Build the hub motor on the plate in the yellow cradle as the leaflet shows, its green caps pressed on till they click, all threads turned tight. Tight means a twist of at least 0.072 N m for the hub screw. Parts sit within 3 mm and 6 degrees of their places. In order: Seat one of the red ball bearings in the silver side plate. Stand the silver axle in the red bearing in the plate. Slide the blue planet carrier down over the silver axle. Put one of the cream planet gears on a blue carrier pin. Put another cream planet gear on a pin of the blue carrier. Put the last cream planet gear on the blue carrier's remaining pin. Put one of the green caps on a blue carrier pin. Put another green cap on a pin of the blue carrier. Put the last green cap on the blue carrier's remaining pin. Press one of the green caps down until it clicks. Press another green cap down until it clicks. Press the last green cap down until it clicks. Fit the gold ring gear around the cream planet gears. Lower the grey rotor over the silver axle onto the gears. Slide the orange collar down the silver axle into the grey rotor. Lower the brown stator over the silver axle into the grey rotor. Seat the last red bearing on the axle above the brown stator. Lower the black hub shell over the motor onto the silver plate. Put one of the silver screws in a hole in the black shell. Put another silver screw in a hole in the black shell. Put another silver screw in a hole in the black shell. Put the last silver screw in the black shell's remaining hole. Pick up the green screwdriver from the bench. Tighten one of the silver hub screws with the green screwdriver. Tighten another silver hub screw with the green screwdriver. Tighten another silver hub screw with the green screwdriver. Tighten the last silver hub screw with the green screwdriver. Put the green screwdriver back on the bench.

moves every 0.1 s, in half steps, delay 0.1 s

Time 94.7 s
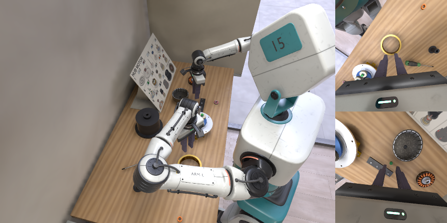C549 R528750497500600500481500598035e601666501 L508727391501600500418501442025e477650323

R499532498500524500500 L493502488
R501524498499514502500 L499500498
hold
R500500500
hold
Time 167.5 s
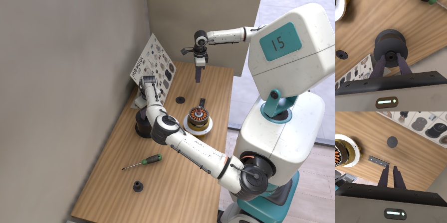C549 R530727505500600500500500600017e605657500 L459739453485598514429500429042e486663371

L519424499
L534416497
L547414496e511446489
L559416495e514444485
L570418494500502500500e516446486
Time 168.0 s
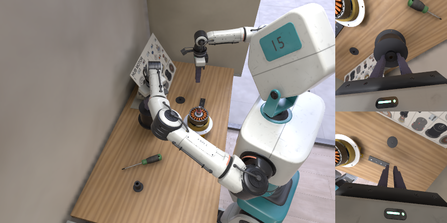C549 R530727504500600500500500600017e605657500 L467718452485598515429500429042e488652368

L575424491e518450488
L577428492500502500500e520454489
L581432493e523456492
L585434494501502498500e526456495
L585436492e530458498
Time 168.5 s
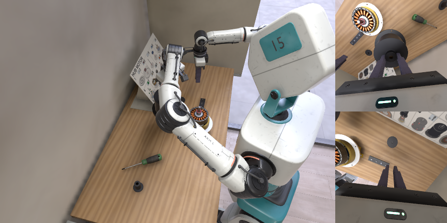C549 R530727504500600500500500600017e605657500 L488698450485598515428500430042e493638365

L587438493500502500500e531462500
L589444491e532464503
L589452493500502500500e534466503
L585466492e532472505
L577482492e528480505
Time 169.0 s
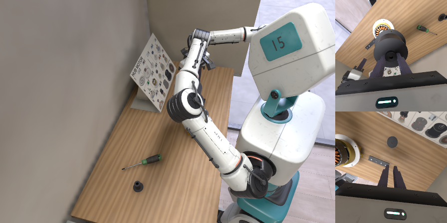C549 R530727504500600500500500600017e605656500 L513683448486598515427500431042e502628365

L557504495e517490505
L542524497500502500500e507498504
L523534498e499504504
L511532499e493508502
L504518499e496506501
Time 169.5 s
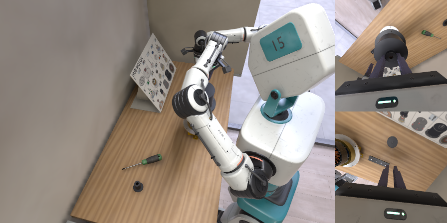C549 R530727504500600500500500600017e605657500 L525688446485598515427500432042e506625367

Le498500499
hold
hold
L500516500
L499534498
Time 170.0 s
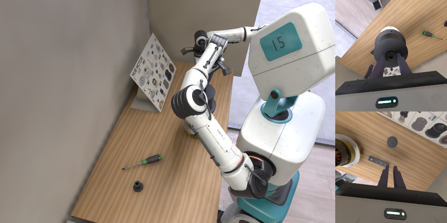C549 R530727504500600500500500600017e605656500 L526690446486598515427500432042e505626367

L499554498
L501566498501500498500e488518505
L500570500e490520508
L500566500e491522512
R500498500 L500554500e492518512
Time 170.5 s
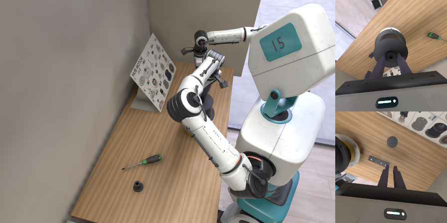C549 R530727505500600500500500600017e605657500 L525708446486598516427501432042e502631369

L502538499e495512509
L502524499
L501520498
L500524500
L499536498
